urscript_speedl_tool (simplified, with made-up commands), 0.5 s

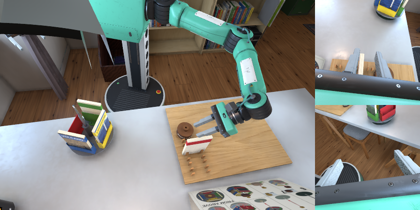R -622 532 775, 68 51 -52, -62 4 -78, 110. L 172 563 305, -78 62 -10, -12 0 99, 32. Base. Camera 790, 3 80 59, 100 -3 0

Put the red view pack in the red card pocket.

right: speedl(in_tool([0.000, 0.000, 0.000, 0.00, 0.00, 0.00]), a=5)
right: rq_move(0)
left: speedl(in_tool([-0.083, -0.009, -0.096, 0.06, 0.06, -0.07]), a=5)
left: rq_move(180)
set_base([0.000, 0.000, 0.000])
